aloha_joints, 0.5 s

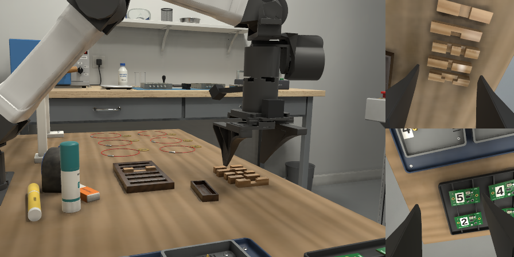R joints 0 28 72 83 89 0, 397 -297 915, -5 1 -100, 0 100 1, 75. L joints 17 42 64 74 90 -72, 489 210 844, 0 0 -100, 100 1 0, 72. Camera 178 -355 993, 35 93 -15, 94 -35 2
[0.304, 0.739, 1.119, 1.284, 1.574, -1.260, 0.96, 0.006, 0.485, 1.255, 1.456, 1.562, 0.001, 1.00]

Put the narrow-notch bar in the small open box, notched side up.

[0.306, 0.750, 1.129, 1.267, 1.574, -1.260, 0.96, 0.006, 0.485, 1.255, 1.456, 1.562, 0.001, 1.00]
